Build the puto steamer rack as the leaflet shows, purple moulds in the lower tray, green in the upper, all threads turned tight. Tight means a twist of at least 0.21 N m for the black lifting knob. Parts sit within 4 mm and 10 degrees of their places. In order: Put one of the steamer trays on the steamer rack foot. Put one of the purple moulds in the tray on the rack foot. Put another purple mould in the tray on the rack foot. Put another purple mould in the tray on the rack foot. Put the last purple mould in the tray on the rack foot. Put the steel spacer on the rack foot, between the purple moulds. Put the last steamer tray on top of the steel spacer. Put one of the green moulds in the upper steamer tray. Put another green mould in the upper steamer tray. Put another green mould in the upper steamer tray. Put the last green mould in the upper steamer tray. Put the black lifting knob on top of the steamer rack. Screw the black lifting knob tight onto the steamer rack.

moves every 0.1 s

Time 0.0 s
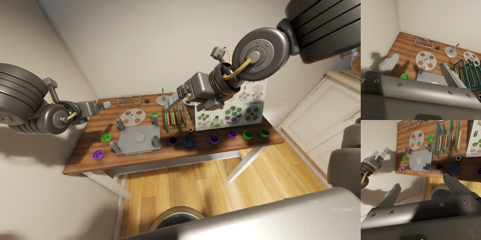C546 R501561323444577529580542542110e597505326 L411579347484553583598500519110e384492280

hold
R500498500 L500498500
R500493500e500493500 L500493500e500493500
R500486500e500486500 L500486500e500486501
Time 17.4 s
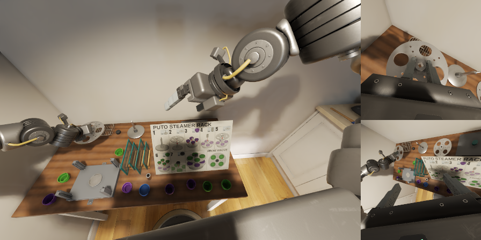C546 R501561323444577529580542542110e597506326 L367634362473567569593501536027e351553272

L526464516500518500500
L530469517500518500500e502482503
L534474519500519500500
L537483522500519500500
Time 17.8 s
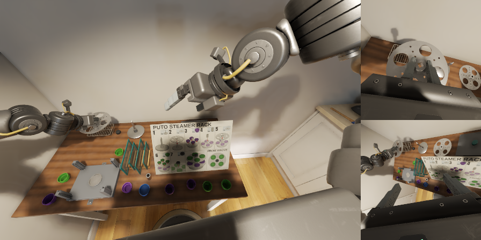C546 R501561323444577529580542542110e597506326 L380621370493567574600501509027e352546272

L539490524501518500500
L540499523500518500500
L540506523500518500500
L538513521500518500500e517507525
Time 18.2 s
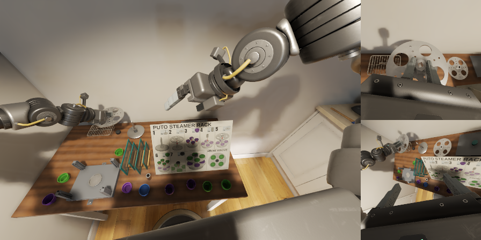C546 R501561323444577529580542542110e597505326 L397622380513567573598501482027e357546281

L537518520500518500500e518510524
L535523518500518499500e519515524
L532525517501518499500
L527524514501516500500
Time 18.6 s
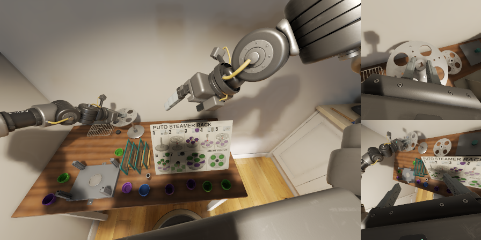C547 R501561323444577529580542542110e597505326 L412632388533567567590500456027e365552291

L522522511500513500500
L515518507500509500500
L509514503500507500500
L504509501
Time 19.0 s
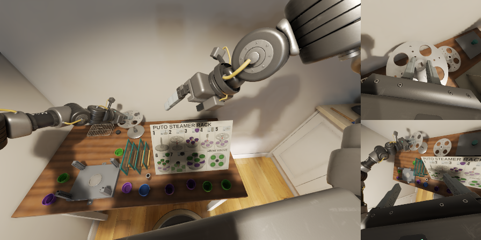C547 R501561323444577529580542542110e597505326 L418640391541567561583500444027e371559297

L501505500
hold
hold
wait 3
L499499499
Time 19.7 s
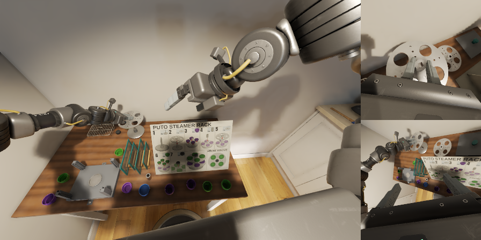C546 R501561323444577529580542542110e597505326 L418640391541567562583500444027e372560298

hold
hold
hold
L500505499501500500500
L500510499
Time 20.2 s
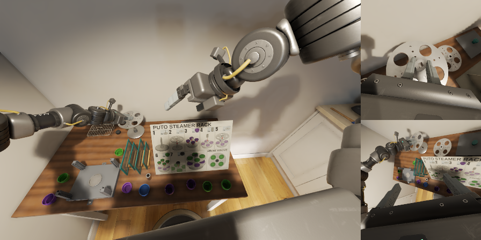C546 R501561323444577529580542542110e597506326 L418641391541567562583500444027e372560297

L500514499
L500515500
L501516500
L501519500
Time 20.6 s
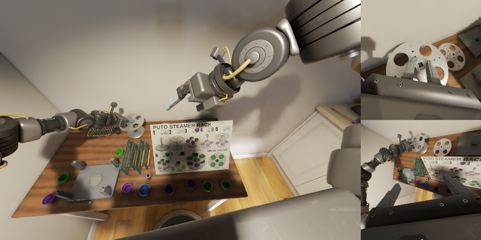C546 R501561323444577529580542542110e597505326 L418648391541567562583501444027e374565298

L500526499
L500532499
L500532500
L500528500
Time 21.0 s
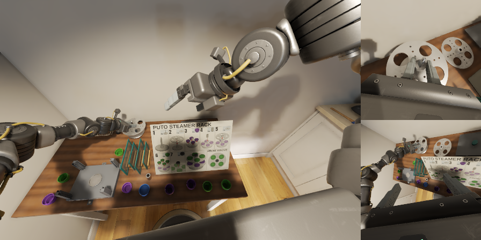C546 R501561323444577529580542542110e597505326 L418661391541567562583501444027e378575299

L500518499
L500508499500500500511
hold
hold
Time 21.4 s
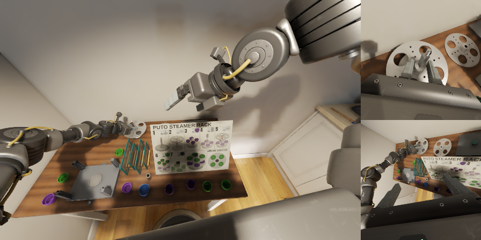C546 R501561323444577529580542542110e597505326 L418666391541567562583500444038e380579299

hold
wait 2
L500500500
L500499500
L498494496
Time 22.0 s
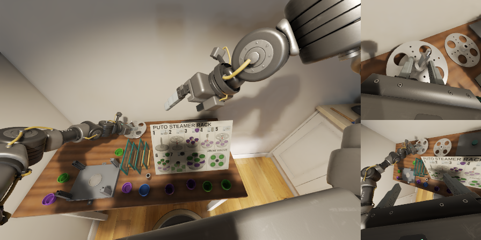C546 R501561323444577529580542542110e597506326 L418666391541567562583500444038e380579299

L495487492
L490479487501498500500e479478489
L487473481501496500500
L481472473501493499500
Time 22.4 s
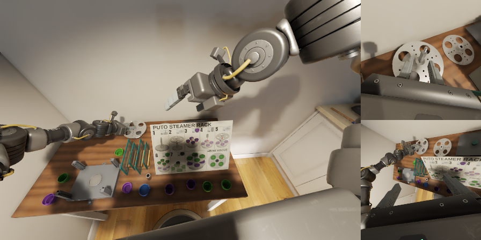C547 R501561323444577529580542542110e597506326 L414658386539566564585501447038e371571295

L476474466501491499530
L472478461501489499500
L471482458502489499500e464492453
L470486457502489499500e467498449
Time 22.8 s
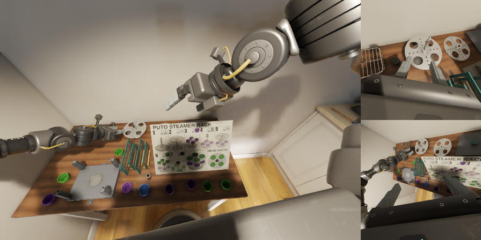C546 R501561323444577529580542542110e597506326 L403648369529564571592501461055e356564278

L470488457502489499500e473496452
L471489457502489499500e477496452
L470492457501489499500e480497451
L470494456501489499500e483497450
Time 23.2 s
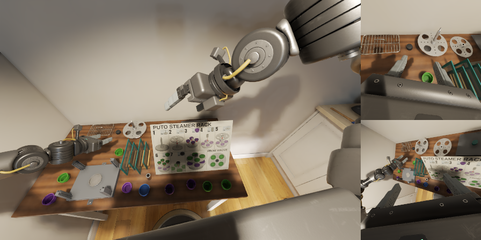C546 R501561323444577529580542542110e597506326 L390643351518562576597501477068e345563256

L470495456502489499500e487498451
L469497456502489500500e490498451
L469499455502489500500
L469500455502489500500
